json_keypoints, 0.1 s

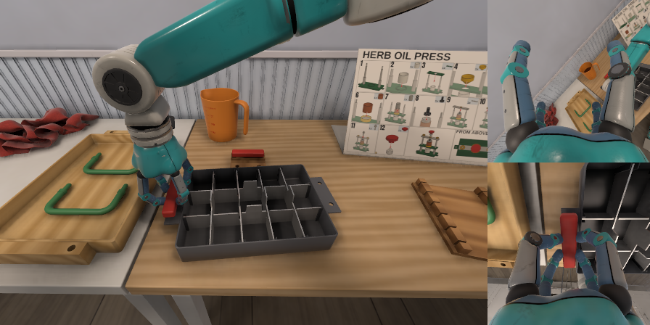R 457 9 76, 2 0 -100, -87 -49 -2, 27, tips 0 -19 121, 21 0 123, 0 22 122, -20 0 122. L 419 135 588, 69 -67 -29, -65 -74 16, 126, tips 0 73 123, 73 0 123, 0 -73 123, -73 0 123. Base. Head -20 38. Camera 157 -29 362, 74 -27 -62, -34 -94 0
{"right": {"points": [454.2, 9.4, 195.8, 477.2, 21.2, 76.2, 435.9, -2.3, 75.4], "thumb": [0.0, -19.2, 120.8], "index": [21.1, 0.0, 122.5], "middle": [0.0, 21.7, 122.5], "ring": [-19.8, 0.0, 121.8]}, "left": {"points": [336.8, 215.4, 622.8, 371.5, 81.3, 599.4, 466.9, 189.6, 576.5], "thumb": [0.0, 72.7, 123.1], "index": [72.8, 0.0, 123.1], "middle": [0.0, -72.8, 123.1], "ring": [-72.8, 0.0, 123.1]}, "base": [0.0, 0.0, 0.000], "head": [-0.349, 0.665]}

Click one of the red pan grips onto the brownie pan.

{"right": {"points": [454.1, 10.3, 195.2, 470.6, 17.8, 75.5, 442.0, 1.7, 75.0], "thumb": [0.0, 7.4, 102.5], "index": [-18.8, 0.0, 89.6], "middle": [0.0, -18.2, 90.5], "ring": [19.1, 0.0, 90.0]}, "left": {"points": [336.5, 215.2, 622.7, 371.2, 81.1, 599.3, 466.6, 189.4, 576.6]}, "base": [0.0, -0.1, 0.000], "head": [-0.348, 0.664]}
